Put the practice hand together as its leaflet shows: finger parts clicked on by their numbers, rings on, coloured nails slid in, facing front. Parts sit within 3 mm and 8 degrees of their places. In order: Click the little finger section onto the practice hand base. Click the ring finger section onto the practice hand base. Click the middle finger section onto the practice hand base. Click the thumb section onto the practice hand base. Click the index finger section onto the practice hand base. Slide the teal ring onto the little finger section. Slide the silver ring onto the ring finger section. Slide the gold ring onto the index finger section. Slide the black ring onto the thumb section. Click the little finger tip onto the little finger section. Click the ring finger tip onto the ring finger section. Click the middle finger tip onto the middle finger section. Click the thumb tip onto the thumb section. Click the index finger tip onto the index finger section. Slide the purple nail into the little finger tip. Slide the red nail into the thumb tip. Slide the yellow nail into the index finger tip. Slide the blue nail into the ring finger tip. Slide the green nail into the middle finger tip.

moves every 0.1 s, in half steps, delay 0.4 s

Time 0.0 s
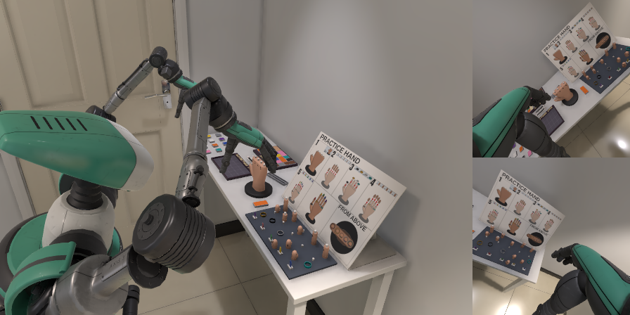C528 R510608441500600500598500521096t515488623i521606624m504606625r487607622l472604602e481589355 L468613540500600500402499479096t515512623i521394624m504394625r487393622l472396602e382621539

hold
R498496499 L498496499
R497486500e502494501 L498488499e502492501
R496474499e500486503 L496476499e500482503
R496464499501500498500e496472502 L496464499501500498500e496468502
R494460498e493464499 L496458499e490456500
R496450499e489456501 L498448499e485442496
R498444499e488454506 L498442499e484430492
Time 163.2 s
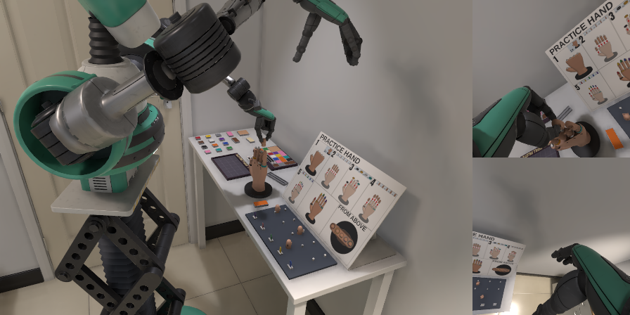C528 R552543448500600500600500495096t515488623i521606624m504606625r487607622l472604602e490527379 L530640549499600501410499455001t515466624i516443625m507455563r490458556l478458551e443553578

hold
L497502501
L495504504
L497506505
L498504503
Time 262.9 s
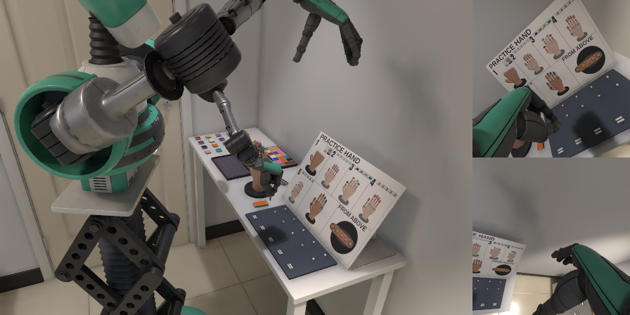C528 R552543448500600500600500495096t515488623i521606624m504606625r487607622l472604602e490527379 L532660488503600501408503461000t515459624i517447626m506455563r490458556l478459551e481592557

L485454600504490493500
L486460603504490493500
L486464606503490495500
L487470608504490493500
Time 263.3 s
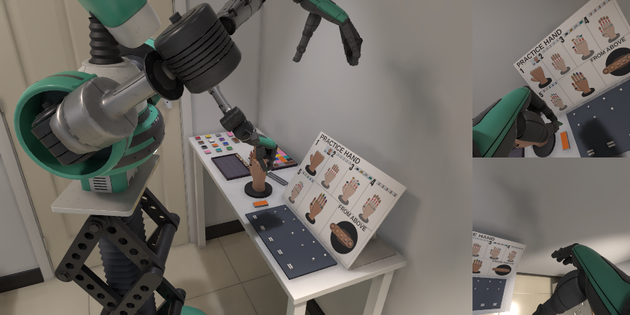C528 R552543448500600500600500495096t515488623i521606624m504606625r487607622l472604602e490527379 L530646509507600503411508456000t515459624i517447626m506455563r490458556l478458551e467581570

L485476607503490492500
L485486604504492493500e414462504
L486494598503492495500e427468498
L490508577503492495500
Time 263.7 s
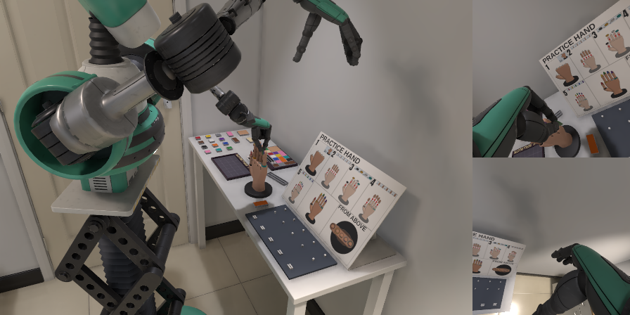C528 R552543448500600500600500495096t515488623i521606624m504606625r487607622l472604602e490527379 L527638530512599506414513450000t515459624i517447626m506455563r490458556l478458551e449570578

L492522552
L497522527501498498500
L500512512
hold
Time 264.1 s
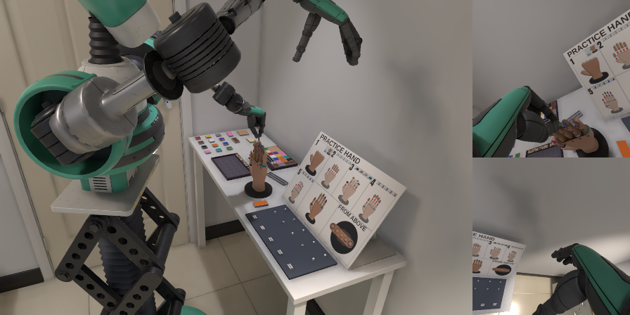C528 R552543448500600500600500495096t515488623i521606624m504606625r487607622l472604602e490527379 L525636551515598509418518446000t515459624i517447626m506455563r490458556l478458551e432562579

hold
hold
L499506497
L501514498
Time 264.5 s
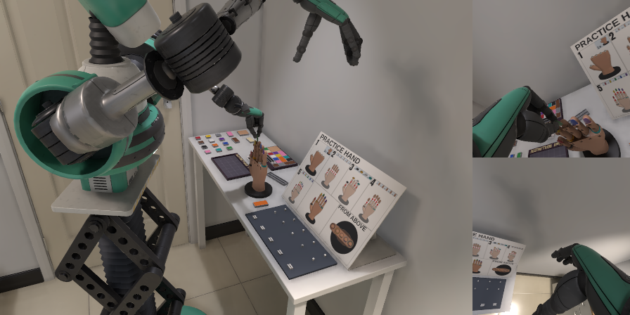C528 R552543448500600500600500495096t515488623i521606624m504606625r487607622l472604602e490527379 L524639556516598510419519444000t515459624i517447626m506455563r490458556l478458551e429560579

L503516499
L506510502t502491497r499499500
L503508502
L502506501
L500508500
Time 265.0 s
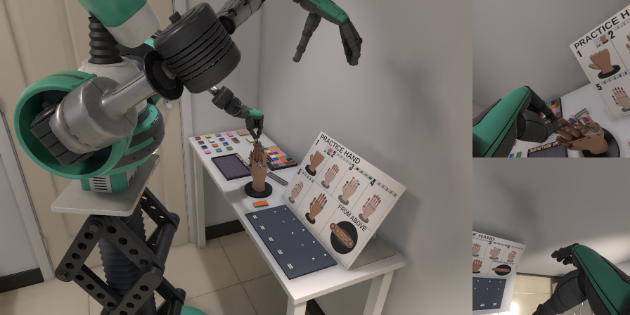C528 R552543448500600500600500495096t515488623i521606624m504606625r487607622l472604602e490527379 L524641556516598510419519444000t515459624i517447626m506455563r490458556l478458551e430561579

L500508500
L502506501
L503504502
L503502502
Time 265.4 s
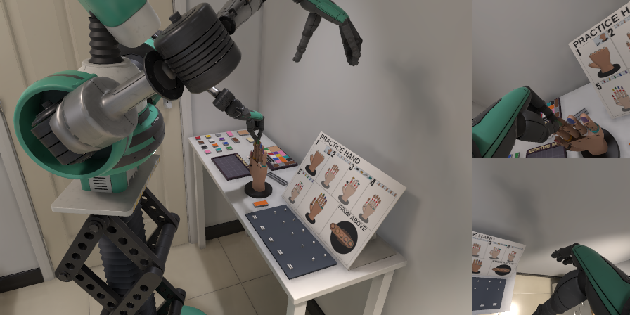C528 R552543448500600500600500495096t515488623i521606624m504606625r487607622l472604602e490527379 L525643556516598510419519444000t515459624i517447626m506455563r490457556l478458551e431561579

hold
hold
Lt501496499i500504499
Lt500501500i500501500
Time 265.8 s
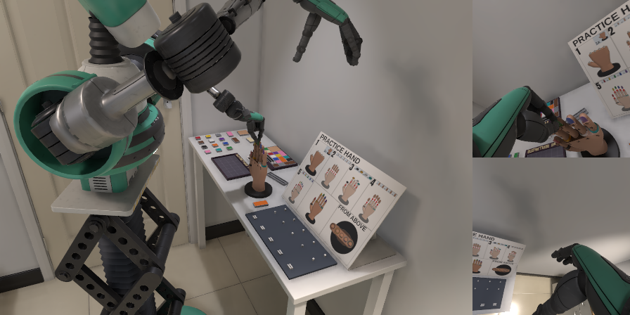C528 R552543448500600500600500495096t515488623i521606624m504606625r487607622l472604602e490527379 L525644556516598510419519444000t515459624i517447626m506455563r490457556l478458551e432562579

Li500499500
Lt500501500i500498500
Lt500501500i500497500
Lt500502500i499496500
Lt500507500i499492500m500501504r500501504l501502503
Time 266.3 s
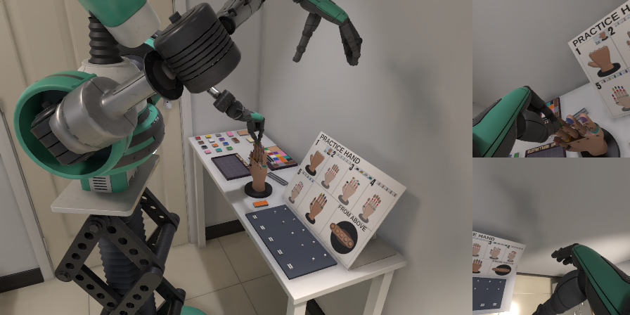C528 R552543448500600500600500495096t515488623i521606624m504606625r487607622l472604602e490527379 L525644556516598510419519444000t515460624i516447626m506455563r490457556l478458551e432562579

Ll500501503
Lt500504500i499496500m500501508r500502507l500501504
Li500499500l500501502
Lm500499504r500500503l501502504
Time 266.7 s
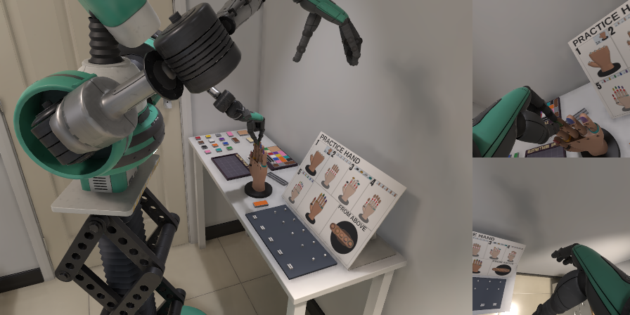C528 R552543448500600500600500495096t515488623i521606624m504606625r487607622l472604602e490527379 L525644557516598510419519444000t515462625i516445626m506455563r490457556l478458551e432562579

Lm500500502r500500502
Lm500500502r500500502l501501503
Lm500500502
Lm500500502r500500502l500500502
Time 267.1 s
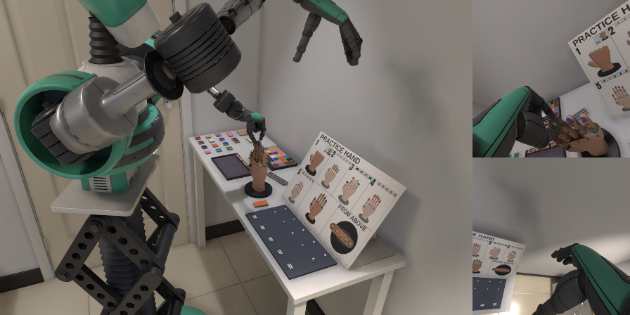C528 R552543448500600500600500495096t515488623i521606624m504606625r487607622l472604602e490527379 L525644557516598510419519444005t515467625i515438626m506457569r490459561l478459554e432562579

L500498500t500502500i499498500r500501501
L491490506499502502500t500508500i499493500
L480482513498504503500t500513500i499487500
L457480527496508507500t500517500i500483500
L440486537492512512500t500517500i500483500l501500500
